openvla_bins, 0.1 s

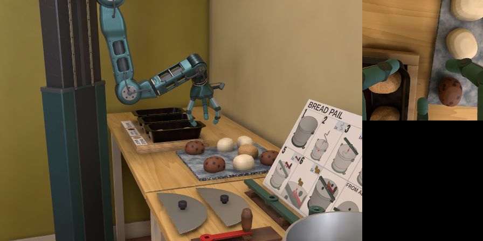R 95 -2 1693, 14 96 25, -13 27 -95, 77, tips 0 -47 152, 40 23 152, -40 23 152. Base. Camera 529, -1 -97 -24

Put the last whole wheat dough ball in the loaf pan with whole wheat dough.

141 131 115 127 121 128 135 128 128 128 128 128 128 128 128 128 128 128 128
